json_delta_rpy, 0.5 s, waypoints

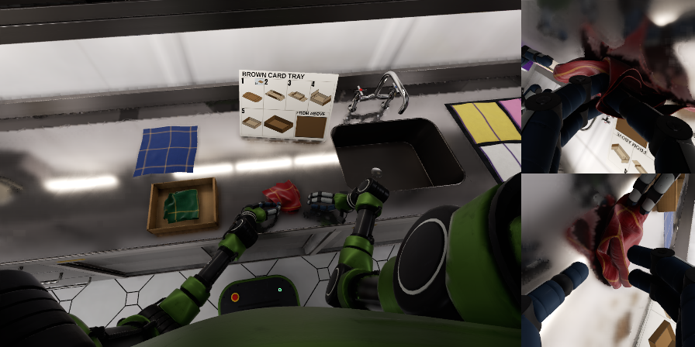R 412 -268 50, 30 82 -48, 22 43 87, 33, tips 0 -26 146, 12 25 147, -12 25 147. L 427 -120 37, 35 -79 -50, 71 57 -40, 0, tips 0 6 147, 12 -6 148, -12 -7 147. Base. Camera 97 -11 928, 48 -7 -88, -15 -99 0

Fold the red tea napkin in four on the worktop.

{"right": {"position": {"x": -3.0, "y": 24.8, "z": -10.5}, "rotation": {"roll": -1.6, "pitch": 7.3, "yaw": -4.1}, "thumb": {"thumb_x": 0.0, "thumb_y": -0.1, "thumb_z": 0.0}, "index": {"index_x": 0.0, "index_y": 0.2, "index_z": -0.1}, "middle": {"middle_x": 0.0, "middle_y": 0.2, "middle_z": -0.1}}, "left": {"thumb": {"thumb_x": 0.0, "thumb_y": -11.6, "thumb_z": -5.6}, "index": {"index_x": 0.0, "index_y": 10.7, "index_z": -4.8}, "middle": {"middle_x": 0.0, "middle_y": 7.9, "middle_z": -3.4}}, "base": {"forward": 0.0, "left": -0.1, "turn_left": 0.0}}
